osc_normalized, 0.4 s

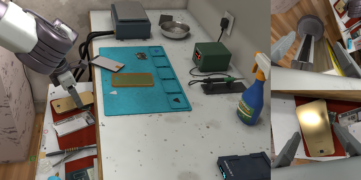R 484 -228 29, 25 -13 -96, -42 -91 1, 87. L 308 -32 447, 0 0 -100, 0 -100 0, 104. Camera -53 -856 676, 66 45 -60, 59 -81 5

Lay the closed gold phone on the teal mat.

[0.001, -0.005, -0.065, 0.000, 0.000, 0.000, -0.68, 0.001, 0.000, 0.000, 0.000, 0.000, 0.000, -1.00]
